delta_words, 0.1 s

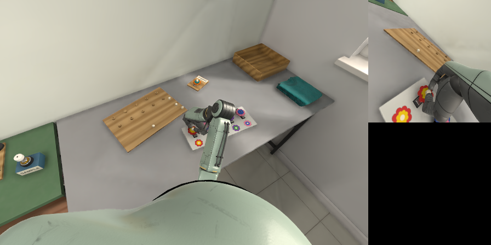R 45 705 473, 0 100 0, -72 0 69, 5, tips 22 38 129, 25 70 131, 8 54 76, -14 51 68. Base. Head 24 54. Camera 740, 0 81 59, 100 0 0

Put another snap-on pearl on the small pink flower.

R right 0 open 7t500496500i499507500m500499507r500498506 B500500500
